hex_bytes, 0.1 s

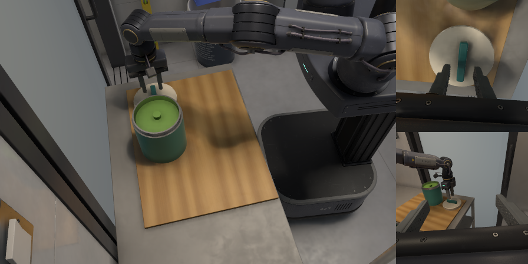R 135 564 1092, -79 11 -60, -60 0 80, 110. L -184 816 728, 0 100 0, -97 0 -22, 38. Base. Camera 1685, -5 83 56, 100 6 0

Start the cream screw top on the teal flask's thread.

8008008008008008000008017FA851800800800A83800800800
